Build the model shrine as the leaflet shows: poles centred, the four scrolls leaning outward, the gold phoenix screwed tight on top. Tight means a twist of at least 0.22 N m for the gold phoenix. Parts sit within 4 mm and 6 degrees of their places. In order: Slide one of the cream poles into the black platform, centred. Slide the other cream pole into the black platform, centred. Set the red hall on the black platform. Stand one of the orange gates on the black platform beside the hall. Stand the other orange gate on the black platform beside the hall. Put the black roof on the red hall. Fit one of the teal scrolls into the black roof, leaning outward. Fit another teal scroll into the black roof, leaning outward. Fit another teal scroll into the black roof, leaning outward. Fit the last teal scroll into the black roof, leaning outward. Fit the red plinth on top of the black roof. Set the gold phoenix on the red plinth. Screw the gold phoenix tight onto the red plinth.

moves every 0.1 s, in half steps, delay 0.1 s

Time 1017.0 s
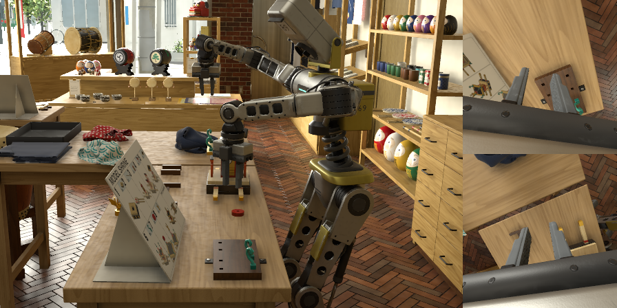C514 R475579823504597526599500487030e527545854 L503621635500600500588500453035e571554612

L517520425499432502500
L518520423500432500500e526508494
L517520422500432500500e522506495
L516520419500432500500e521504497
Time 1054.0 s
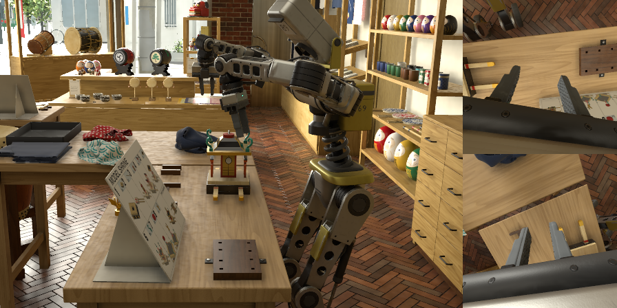C514 R475579823504597526599500487030e527544854 L511587661524596489461499408060e555537622

L520488393500548500500e569494469
L520488396500546500500e569506469
L522488398500544500500e564520471
L522488398500542500500e562526474
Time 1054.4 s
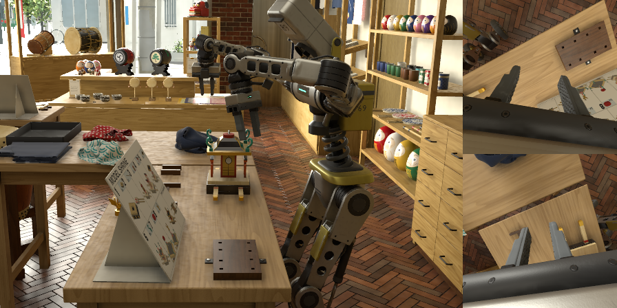C514 R475579823504597526599500487030e527544854 L516584639519597482433500426060e569538616

L522486400500538500500
L520482409500534500500
L515480434500524500500
L508480462500514500500
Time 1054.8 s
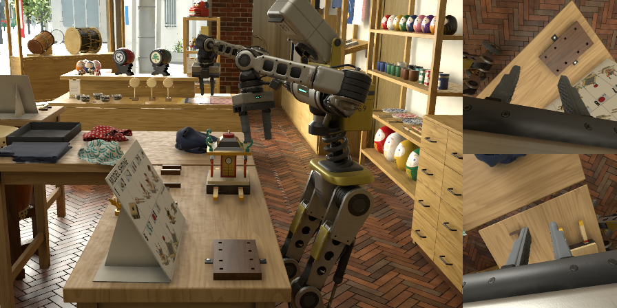C514 R475579823504597526599500487030e527544854 L520581620514597479417500444060e580544612

L503488484
hold
hold
hold
B498500504
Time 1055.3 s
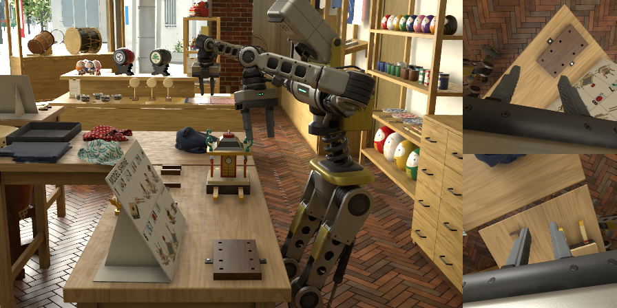C514 R475579823504597526599500487030e527544854 L520579618514597479416500446060e581544612

B493500516
B486500532
R501498498 L504500498 B478499548
B473498559
